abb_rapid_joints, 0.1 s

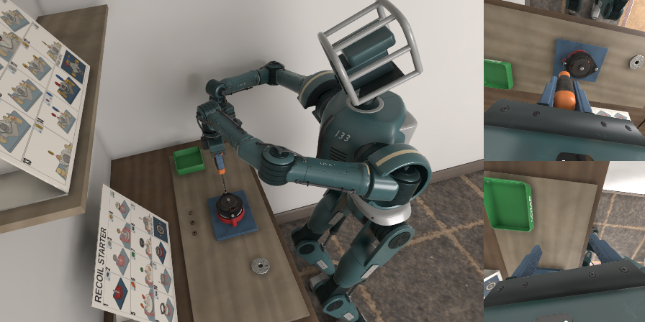R joints 53 74 -44 108 -97 102 -80, 403 -398 162, 1 -1 -100, -94 -33 -1, 92. L joints 102 -16 -91 53 103 -94 -113, 456 -148 232, -2 0 -100, 5 100 -1, 29. Torso joints 403. Base. Camera 523 754 1030, -12 -74 -67, -97 24 -10
T_ROB_R: MoveAbsJ [52.6,74.4,-44.2,108.2,-96.6,101.6,-80.0], vmax, fine, tool0;
T_ROB_R: g_MoveTo 92.3;
T_ROB_L: MoveAbsJ [102.0,-15.7,-91.0,53.4,103.1,-93.6,-113.5], vmax, fine, tool0;
T_ROB_L: g_MoveTo 29.0;
Set_torso [402.5];
Set_base [0.0,0.0,0.0];

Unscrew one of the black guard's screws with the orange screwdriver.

T_ROB_R: MoveAbsJ [52.6,74.4,-44.2,108.1,-96.6,101.6,-80.0], vmax, fine, tool0;
T_ROB_L: MoveAbsJ [102.5,-14.8,-91.9,55.4,103.7,-91.8,-83.1], vmax, fine, tool0;
T_ROB_L: g_MoveTo 0.5;
